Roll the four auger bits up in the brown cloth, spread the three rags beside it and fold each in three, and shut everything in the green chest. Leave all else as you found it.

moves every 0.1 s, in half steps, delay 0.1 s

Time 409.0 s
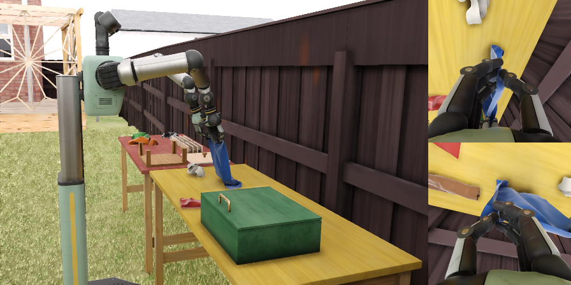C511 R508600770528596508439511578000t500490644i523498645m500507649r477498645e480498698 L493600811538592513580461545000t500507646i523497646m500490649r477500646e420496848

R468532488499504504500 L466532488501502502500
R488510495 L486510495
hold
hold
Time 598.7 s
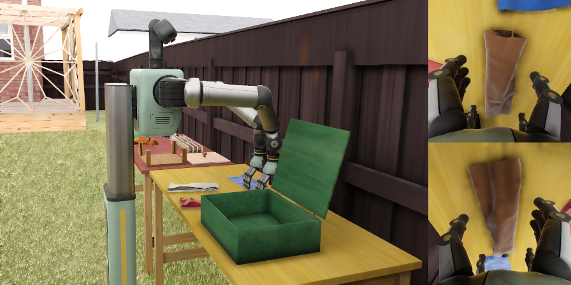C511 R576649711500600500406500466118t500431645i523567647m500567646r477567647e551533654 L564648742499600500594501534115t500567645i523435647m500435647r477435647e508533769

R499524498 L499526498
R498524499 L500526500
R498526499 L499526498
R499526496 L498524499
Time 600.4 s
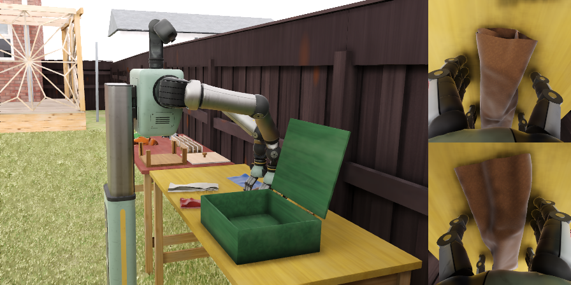C511 R576660710500600499406499467118t500431645i523567647m500567646r477567647e548541658 L565659741500600500594500535115t500567645i523435647m500435647r477435647e508542766

R498500499 L498500501
R498502499 L498502501
hold
L496500499
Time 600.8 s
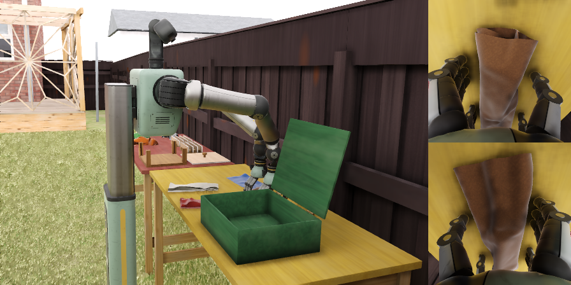C511 R576660710499600499406499467118t500431645i523567647m500567646r477567647e548542658 L565660741500600500594500534115t500567645i523435647m500435647r477435647e508543765

hold
Ri500500499
hold
Rt500502500m500498501r500499500 Lt500498500i500501500m500501500r500501500
Rt500506500i500496500m500494500r500495500 Lt500494500i500504500m500505500r500504500
R497500497t500509500i500493500m500491500r500492500 Lt500491500i500508500m500508500r500508500
Rt500511500i500490500m500488500r500489500 Lt500488500i500510500m500511500r500511500
R498502499t500509500i500489500m500488500r500488500 L498502501i500511500m500511500r500512500
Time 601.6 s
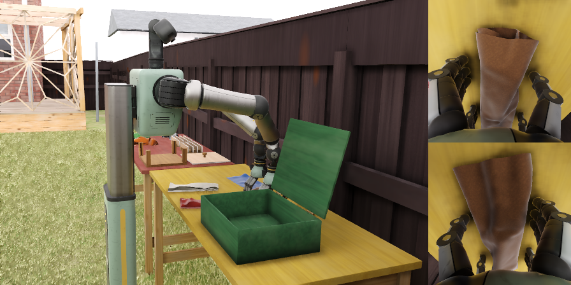C511 R576660710499600499406499466106t500437645i523562646m500561646r477563647e548542658 L565659741500600500594500534104t500562645i523440647m500441647r477440647e508543765

Rt500507500i500489500m500488500r500488500 Lt500492500i500511500m500512500r500512500
R498502499t500506500i500488500m500487500r500487500 L498502501t500493500i500511500m500512500r500512500
R499500498t500507500i500488501m500487501r500487501 Lt500493500i500512500m500512500r500513500
Rt500508500i500488501m500487501r500487501 L498500501t500492500i500512500m500512500r500513500
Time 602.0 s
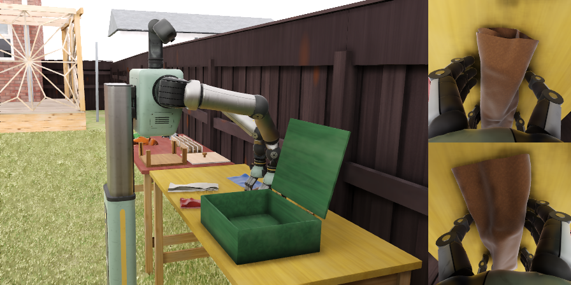C511 R576660710499600499406499466087t500444645i523549646m500549646r477551646e548542658 L565659741500600500594500534084t500555645i523452647m500453646r477452646e508543765

Rt500508500i500488500m500487500r500487500 Lt500491500i500512500m500512500r500512500
Rt500509500i500488500m500488500r500488500 Lt500491500i500512500m500512500r500512500
Rt500509500i500488500m500488500r500488500 Lt500491500i500512500m500512500r500512500
R500500500t500510500i500489500m500488500r500488500 Lt500491500i500512500m500512500r500512500
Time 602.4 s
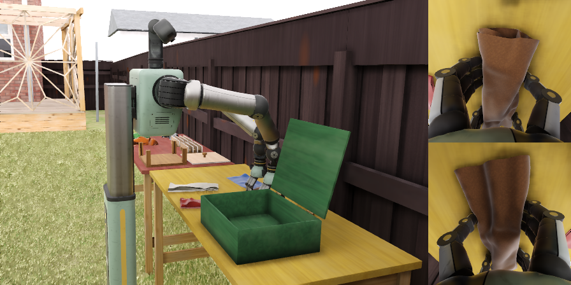C511 R576660710499600499406499466067t500452645i523536647m500537647r477538647e548542658 L564659741500600500594500534063t500546645i523464647m500465647r477465646e508543765

Rt500510500i500489500m500488500r500488500 Lt500490500i500511500m500510500r500511500
Rt500510500i500494500m500495500r500489500 Lt500489500i500505500m500505500r500505500
Rt500511500i500495500m500494500r500495500 Lt500488500i500504500m500504500r500505500
Rt500512500r500495500 Lt500498500i500501500m500501500r500501500
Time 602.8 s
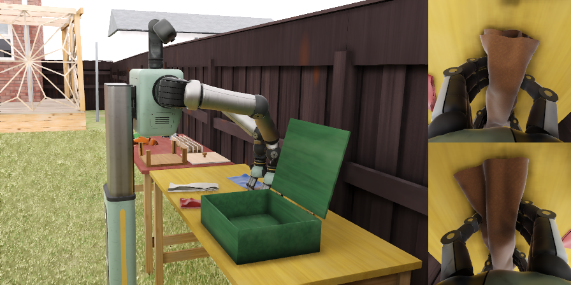C511 R576660710499600499406499466049t500461645i523526647m500527647r477528647e548541658 L564659741500600500594500534048t500539645i523474647m500473647r477473647e508542765

R500500500t500512500r500495500 Lt500492498i500506499m500506499r500505499
Rt500504499i500496499m500496499r500497499 L498500501t500484497i500510498m500510498r500510498
Rt500511497i500491498m500491498r500492498 Lt500477495i500513497m500513497r500513497
Rt500519494i500486497m500486497r500488497 Lt500478495r500512497
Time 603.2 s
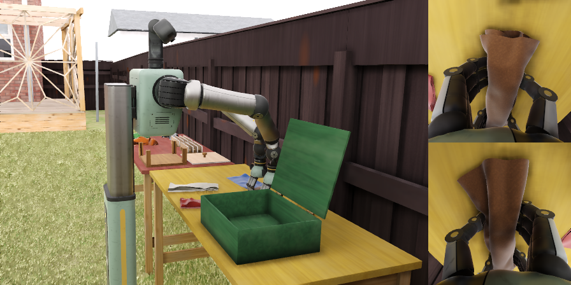C511 R576660710499600499406499466043t500466646i523525647m500527647r477527647e548541658 L564659741500600500594500534047t500538645i523474647m500474647r477473647e508542765

Rt500522493i500486496m500486496r500487497 L500500500t500479495m500512497r500512497
Rt500517495i500489497m500488497r500490498 Lt500484495i500512497m500512497r500512497
Rt500509498i500492499m500492499r500493499 L498500499t500489497i500509498m500510498r500510498
Rt500502500i500496500m500496500r500497500 Lt500494499i500507499m500508499r500507499
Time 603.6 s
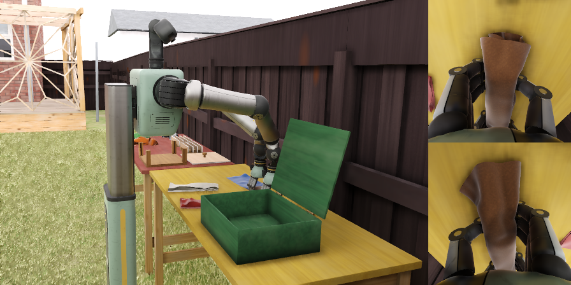C511 R576660710500600499406499467014t500483641i523513644m500515644r477515644e548542658 L565660741500600500594500534022t500522642i523484645m500483645r477483645e508543765

R498498499t500499502i500498501m500497501r500498501 Lt500497500i500505500m500506500r500505500
R498502499t500498502 L498502501t500498500i500503500m500504500r500503500
Rt500497502m500499501r500499501 Lt500499500i500502500m500503500r500502500
L498502501t500500501i500501500m500502500r500502500
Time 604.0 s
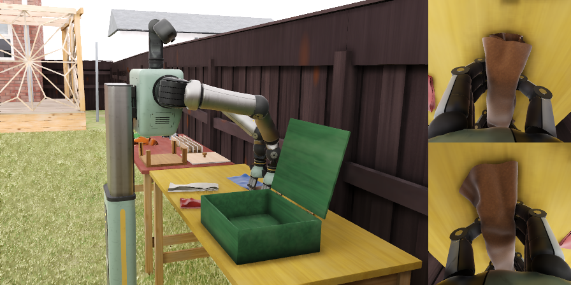C511 R576660710500600499406500467015t500481643i523511646m500513646r477514645e548542658 L565659741500600500594500534023t500524643i523486646m500485646r477485646e508543765

R500504500t500498501i500500501 Lt500501500r500501500
Lt500501500m500501500
R498502499 Lt500501500
R498502499499500498500 Lt500501501i500500501r500500501
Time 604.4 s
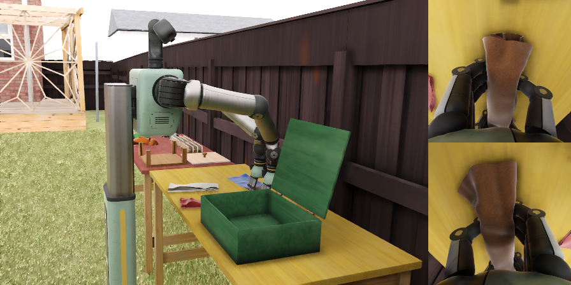C511 R576660710500600499406499466016t500479644i523511646m500513646r477514646e548542658 L565659741500600500594500534024t500526644i523486646m500485646r477485646e508543765

R498502499t500499500
R497502497 L498500501
R495500497
hold
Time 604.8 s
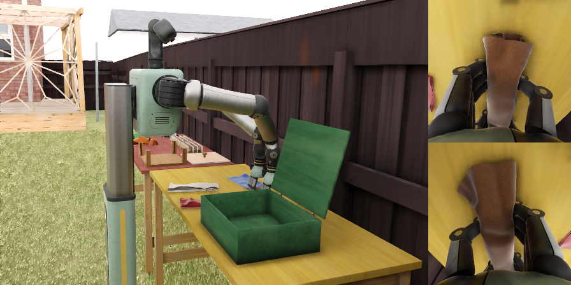C511 R576660710500600499406500466017t500478644i523511646m500513646r477513646e549541657 L565659741500600500594500534025t500527645i523486647m500485646r477485646e508543765

R495502497 L496502499
hold
R495500497r500501501
Rt500500501 L496500499
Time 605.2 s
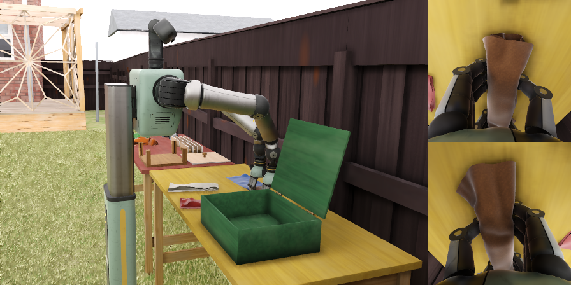C511 R576660710500600499406500466017t500477644i523510646m500512646r477513646e549541657 L565659741500600500594500534025t500528645i523486647m500485646r477485646e508542766

R495502497
R495502497 Lm500500501
R493500498 L496502499
hold
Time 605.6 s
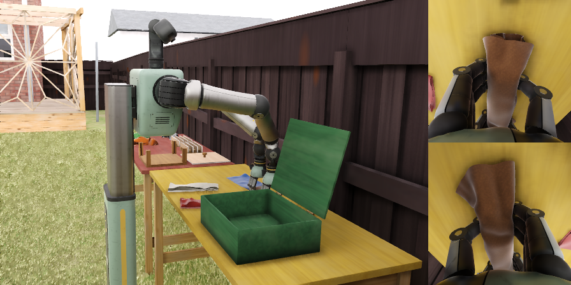C511 R575660710500600500406500466018t500477645i523511646m500513646r477513646e549541656 L564659741500600500594500534026t500528645i523487647m500485646r477485646e508542766

R495502497 Lm500501500
R495502497
R493502496
hold
